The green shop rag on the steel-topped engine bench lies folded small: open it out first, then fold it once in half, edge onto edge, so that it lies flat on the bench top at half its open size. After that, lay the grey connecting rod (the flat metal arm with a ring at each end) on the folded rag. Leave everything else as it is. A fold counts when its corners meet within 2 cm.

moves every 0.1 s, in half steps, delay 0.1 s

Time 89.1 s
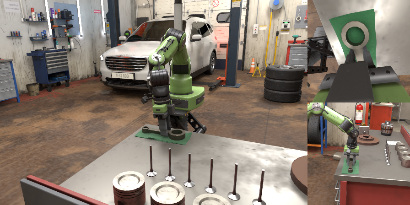C517 R508598471510599496460500408027e522506523

hold
hold
hold
R501494502
hold
hold
hold
R501498502500500500519
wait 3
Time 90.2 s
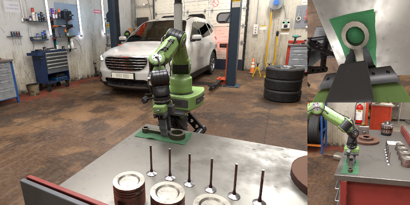C517 R509599471509599496460500408027e522506522

hold
hold
R499482503
R499456503
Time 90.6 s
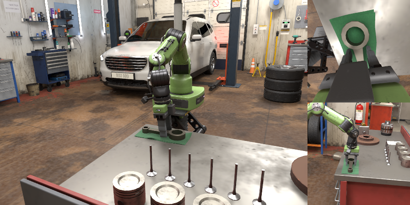C517 R509598470510599496460500408046e522506522

R502432508498500501500
R509422520
R519420538497500506500
R529424555495500512500
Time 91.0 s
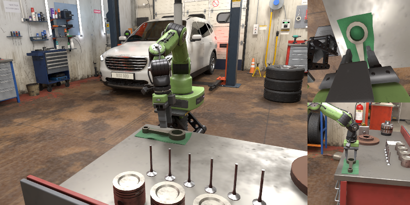C517 R509587472509599495460499408046e523498527

R537430569493500516500
R538434575493500516500
R534442568494502513500
R527454556495502512500
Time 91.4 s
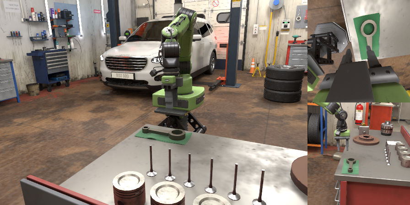C517 R516572485500600490461491409046e537481542

R516470537498500508500
R505486518
hold
hold
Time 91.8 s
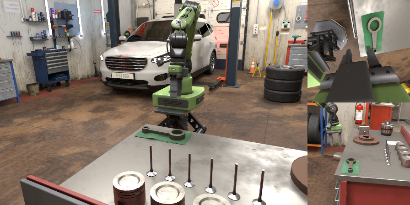C517 R520565493494599487461486409046e542474553

hold
hold
hold
hold
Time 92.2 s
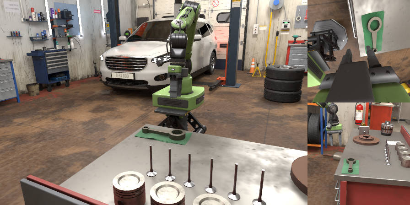C517 R520565493494599488461486409046e542474552

hold
hold
hold
hold
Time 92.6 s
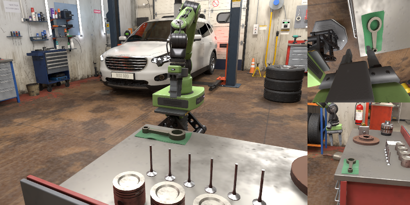C517 R520565493494599488461486409046e542474552

hold
hold
hold
hold
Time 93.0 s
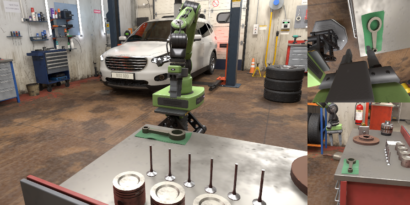C517 R520565493494599488461486409046e542474552

done
